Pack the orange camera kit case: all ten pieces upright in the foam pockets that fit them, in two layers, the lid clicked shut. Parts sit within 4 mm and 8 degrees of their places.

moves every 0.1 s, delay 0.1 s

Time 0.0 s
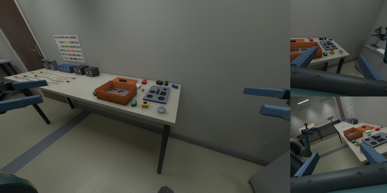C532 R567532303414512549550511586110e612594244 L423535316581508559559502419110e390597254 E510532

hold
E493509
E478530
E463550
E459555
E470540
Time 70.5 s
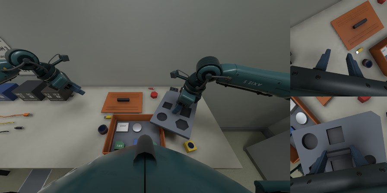C546 R533591321482598511556501583059e613541291 L419584343530591529570500428043e369544259 E500546

R465497483501522500500
R466497483501522500500
R465496483501523500500
R465496483501523500500
R466497483502523500500
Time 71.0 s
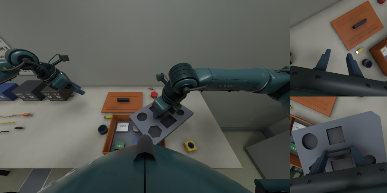C546 R514589312490598519586499551059e594540305 L419584343530591529570500428043e369544259 E500546

R466497483503523501500
R465497483503523502500e449493518
R465497483503522502500e448493514
R468500484503520502500
R472507486503518502500
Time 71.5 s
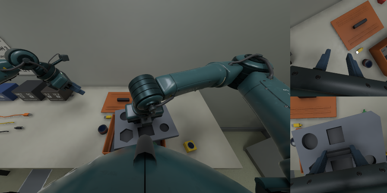C546 R495588303498596527599499511059e566538314 L419584343530591529570500428043e369544259 E500546

R481514490502513502500
R492518496
R499515499
R500507500
hold
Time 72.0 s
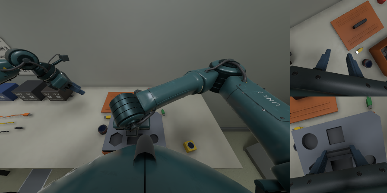C546 R490596300500596529600500500059e558542314 L419584343530591529570500428043e369544259 E500546

hold
hold
R501499500501501499500
R502499501503502497500
R502500502504501496500
R501501502503500497500
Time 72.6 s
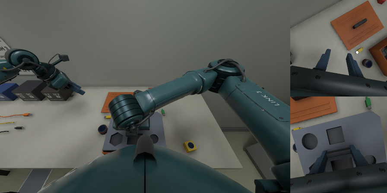C546 R490596300503595531600498498059e556541314 L419584343530591529570500428043e369544259 E500546

R500502501
R500504500
R500504499
R499503499
R497501498
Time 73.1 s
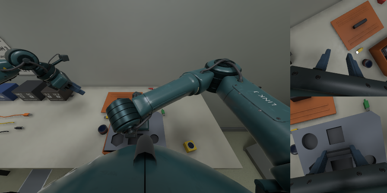C546 R490598300505594533600496498059e555542314 L419584343530591529570500428043e369544259 E500546

R497500497
R498501497500500501500
R499503499499500502500
R500505500497500502500
R501506500496501502500
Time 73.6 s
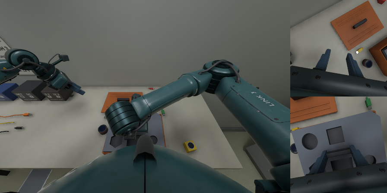C546 R489599300503595532600498499059e555543314 L419584343530591529570500428043e369544259 E500546

R501505500
R500505500499501501500
R500505500499500501500
R501505499
R500505500
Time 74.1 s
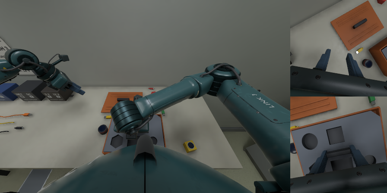C546 R490602300501596529600500499059e557546314 L419584343530591529570500428043e369544259 E500546

R500505500
R500505499
R500505500
R500505500
R500505499
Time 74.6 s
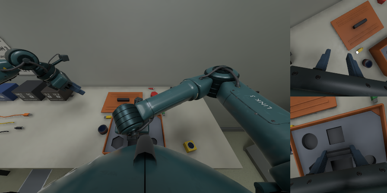C546 R489605300501596529600500499059e557547314 L419584343530591529570500428043e369544259 E500546

R500505499
R500505499
R500505499
R500505499
R500505499
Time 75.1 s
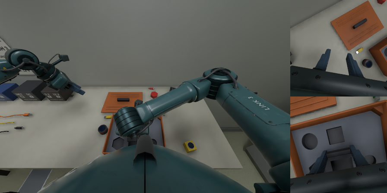C546 R490608300501596529600500499059e557549314 L419584343530591529570500428043e369544259 E500546

R500505499
R500504499
hold
hold
R500500500500500500500
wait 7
R500500500500500500515 L505504492500501500523
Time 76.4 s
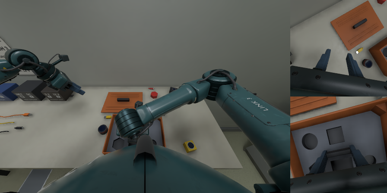C546 R489610300500596529600500499059e557550314 L419584343530591529570500428043e369544259 E500546

R500498500500500500510 L510509483500503501500
R501490500 L515513475499505501500
R504481501 L519517469499506502500
R517476507500495500500 L523520463499506502500
R532475514500489500500 L525522458498507502500
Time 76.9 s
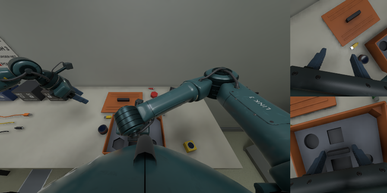C546 R491604300500596529600500500069e562546314 L427591331530592526564501423066e367543252 E500546

R544480520500485501500 L526522458498508502500
R551485523501483501500 L526522459499508501500
R553487524502482501500 L523521464499507501500
R553488523502481501500 L519518470498505501500
R554488524502481501500 L514516481499504501500
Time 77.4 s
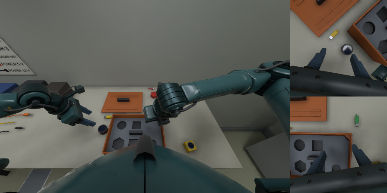C546 R517594312488595529595502530069e602539301 L440603309531593520553501415066e366544248 E500546

R554488524503482501500 L509514491
R554489524504482501500 L504508496
R553489524504482501500 L501502499
R549489522504483501500 L500500500499500500500
R542491519504486501500
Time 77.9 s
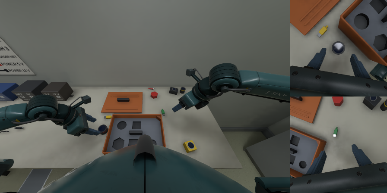C546 R547587325475592529579502561069e627538271 L443607305531593519551501414066e367545249 E500546

R532493515503489500500
R522495510502492500500
R511497505
R504500502
hold
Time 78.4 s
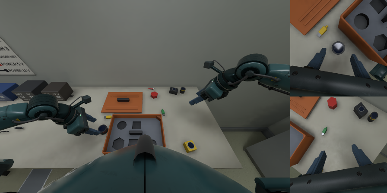C546 R559584331470591529570500572069e630538264 L443607305531593518551500414066e367545249 E500546

hold
L502508502500499500500
L504515504500497500500
L506520504500497500500
L507521504501498500500
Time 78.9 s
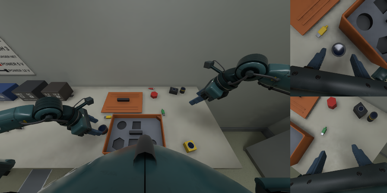C546 R560584331470591529570500572069e630538264 L445613307530593519554500416066e368549252 E500546

L506519504
L504514503
L502507502
L501502500
hold
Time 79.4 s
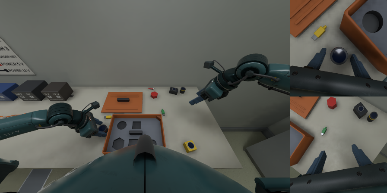C546 R560584331470591529570500572069e630538264 L447619308530593520554501416066e369552255 E500546

hold
L500500500500500500466
hold
hold
hold
hold
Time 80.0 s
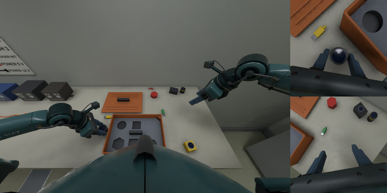C546 R560584331470591529570500572069e630538264 L447619308530593520554501416047e369552255 E500546

hold
L500498500
L500490500
L500480500
L501470500
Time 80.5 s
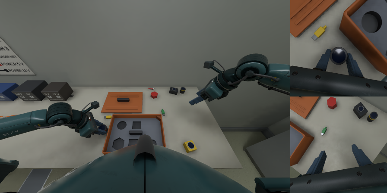C546 R560584331470591529570500572069e630538264 L447616308530593520554501416042e368551254 E500546

L501463501
L501460502
L503459504e500488506
L509461511
L518467518499501499500
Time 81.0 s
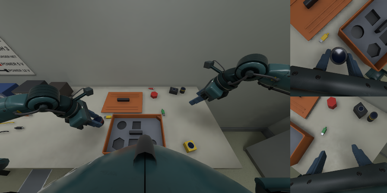C546 R560584331470591529570500572069e630538264 L448595309530593521554501416042e369545258 E500546

Re499496499 L531485518499502499500
R500500500 L543502512500503500500
L545512497500503501500
L540516484500503500500
L526520485
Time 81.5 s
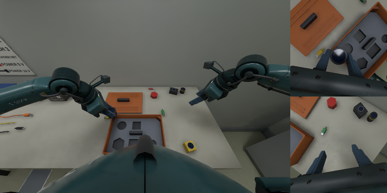C546 R560585331470591529570500572069e630538264 L467593313530594518550500414042e380553280 E500546

L512523492500501500500
L504523496500501500500
L501519498
L500511499
hold
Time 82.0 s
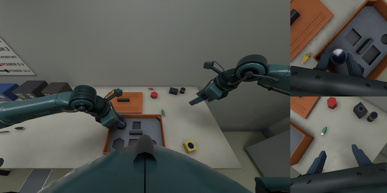C546 R560585331470591529570500572069e630538264 L473604310531593518549500413042e382559280 E500546

hold
hold
L499500500
L499502500
L499505500
L499505500
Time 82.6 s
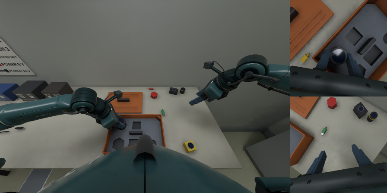C546 R560585331470591529570500572069e630538264 L472606310531593518549500413042e382559280 E500546

L500505500
L500505500
L500505500
L499505500
L499505500
